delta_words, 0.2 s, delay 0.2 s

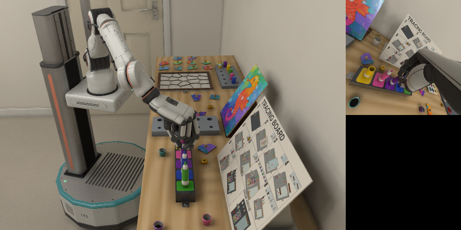R 23 637 859, 10 98 -14, 96 -13 -24, 5, tips 20 52 175, 33 78 178, 9 77 178, -14 60 82, -31 59 74. Base. Camera 766, -1 52 86, 100 2 0

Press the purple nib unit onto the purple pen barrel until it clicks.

R right 1 down 2 tipaway 1 tipleft 1 open 1t500499500i500501500m500501500r500500500l500500501 B500500500
